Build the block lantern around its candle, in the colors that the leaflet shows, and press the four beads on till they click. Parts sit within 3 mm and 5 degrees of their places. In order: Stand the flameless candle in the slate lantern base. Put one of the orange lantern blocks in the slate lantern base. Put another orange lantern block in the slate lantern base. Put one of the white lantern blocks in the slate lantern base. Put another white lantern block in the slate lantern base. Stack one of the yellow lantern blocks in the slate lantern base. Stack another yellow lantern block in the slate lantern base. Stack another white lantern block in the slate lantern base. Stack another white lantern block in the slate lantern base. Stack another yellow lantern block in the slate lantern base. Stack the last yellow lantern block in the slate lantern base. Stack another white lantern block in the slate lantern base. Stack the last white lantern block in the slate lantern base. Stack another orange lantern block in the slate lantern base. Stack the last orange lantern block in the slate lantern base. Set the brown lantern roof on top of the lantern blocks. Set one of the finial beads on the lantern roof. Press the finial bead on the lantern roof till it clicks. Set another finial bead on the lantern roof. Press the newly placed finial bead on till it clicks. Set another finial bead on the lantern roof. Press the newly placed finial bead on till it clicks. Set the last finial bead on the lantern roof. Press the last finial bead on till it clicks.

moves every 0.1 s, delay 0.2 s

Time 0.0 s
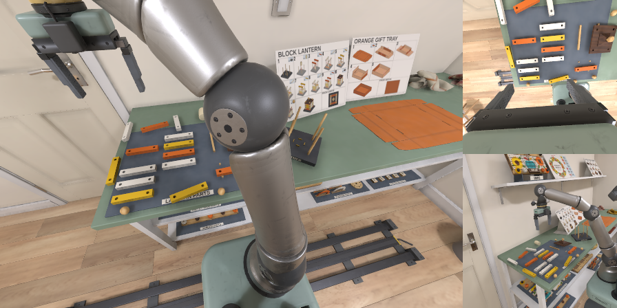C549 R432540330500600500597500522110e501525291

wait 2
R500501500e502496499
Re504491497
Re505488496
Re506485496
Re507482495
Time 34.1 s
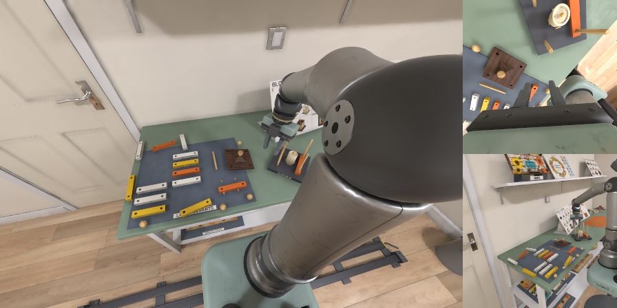C549 R527609348489599488571499429037e528518271

R438508499501511501500
R439509498500511501500
R439509499500511501500
R439508499500512501500
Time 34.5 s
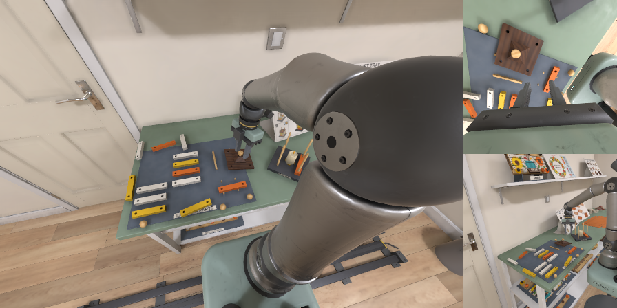C549 R499612348487599490558500418037e526518273

R438508499500512501500
R438509500500511501500
R438509500500511501500
R439509499500511501500
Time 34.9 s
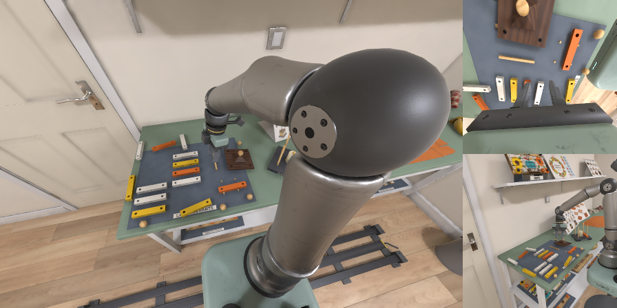C549 R472616347485599493542500409037e521519281

R440510499501511501500
R442512500501512501500e481510528
R455516500500509501500e483510525
R478519501500504501500
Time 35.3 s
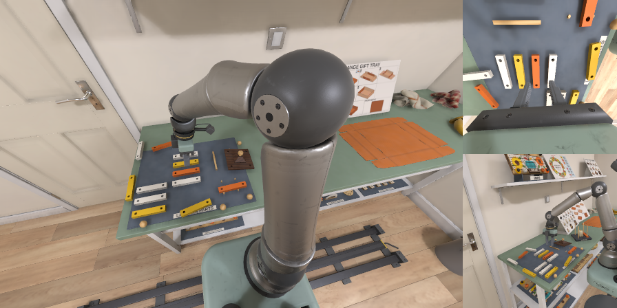C549 R445621346484599496526500403037e513523292

R493516501
hold
R500502501
R500500501
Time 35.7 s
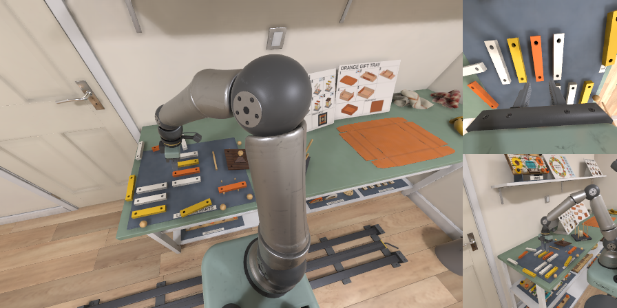C549 R439627346483598496522500403037e509525297

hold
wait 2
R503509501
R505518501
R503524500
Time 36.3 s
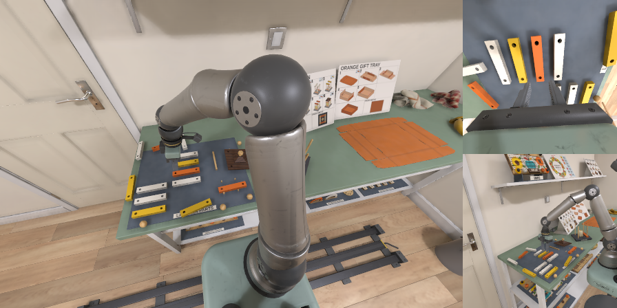C549 R439627346482598496522500403037e509525298

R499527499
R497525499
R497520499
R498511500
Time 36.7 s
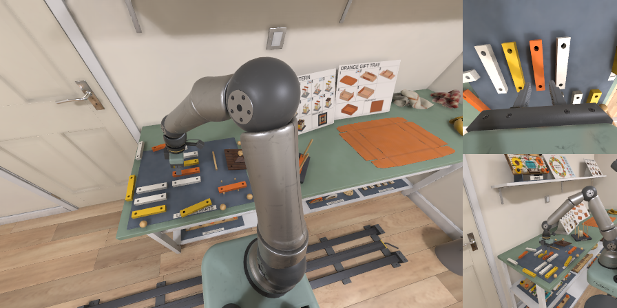C549 R440639346483598496522500403037e506528302

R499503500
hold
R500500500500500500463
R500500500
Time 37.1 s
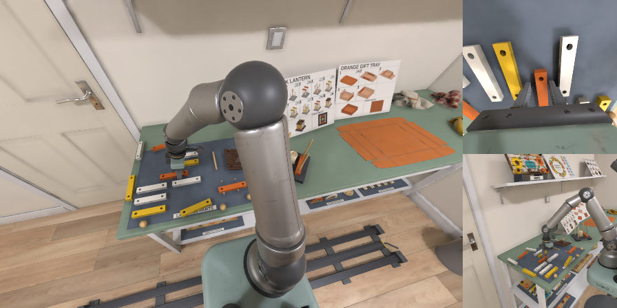C549 R439642346483598496522500403037e505529304

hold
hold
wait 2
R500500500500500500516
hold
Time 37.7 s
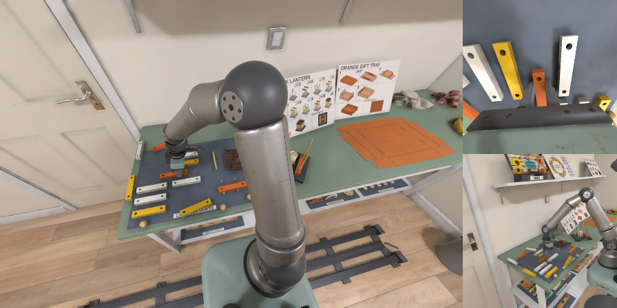C549 R439642346483598496522500403021e505529304

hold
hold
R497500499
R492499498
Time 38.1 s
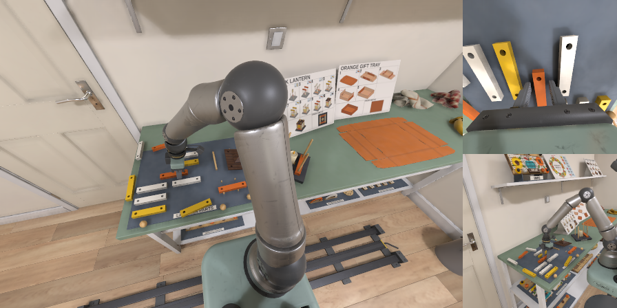C549 R439642346483598496522500403037e505529304

R483498497500499500500
R474499494
R474501493
R481502495
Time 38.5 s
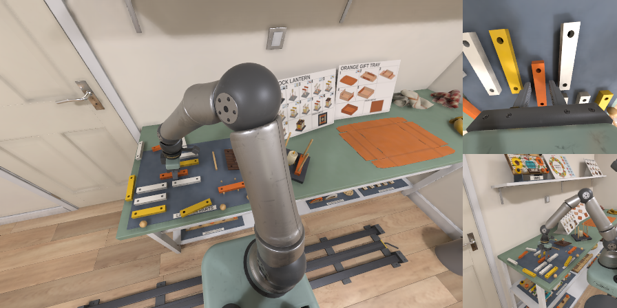C549 R432642345483598496523500403037e501530305

R489501498
hold
R499500500
R500500500500500501463
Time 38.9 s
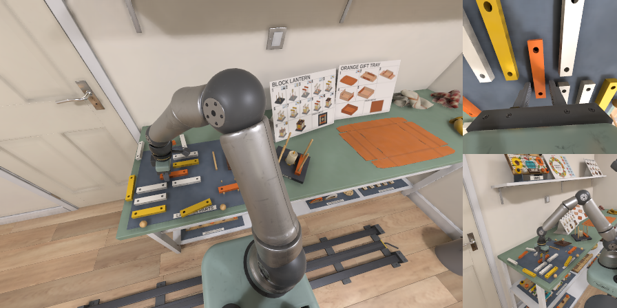C549 R426643343483598496523500403037e498532305

hold
hold
hold
hold
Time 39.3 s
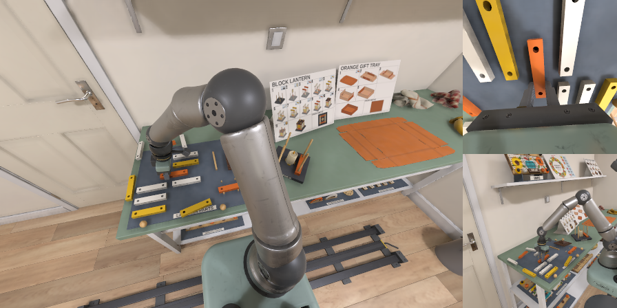C549 R426643343482598496523500403021e498532305

hold
R500489500
R504478501
R522473503500496499500
R542473506500491499500
R555477507500489500500
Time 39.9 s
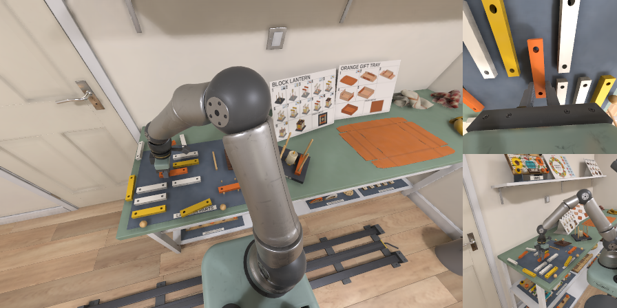C549 R428636343482598496524500403021e503528302

R561482508500489499500
R562484508500488499500
R562484508500488499500
R563484509500488499500
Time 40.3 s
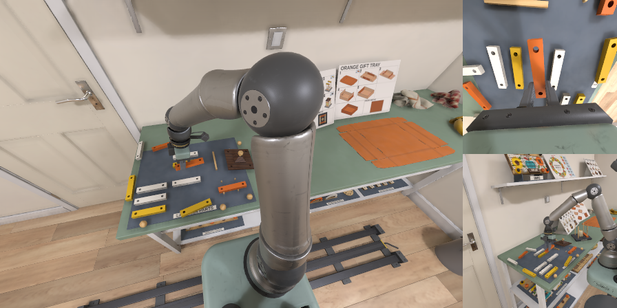C549 R453626347484598494540501408021e516522291

R563484509499487499500
R563485508499488499500
R562485508500488499500
R563484509500488499500
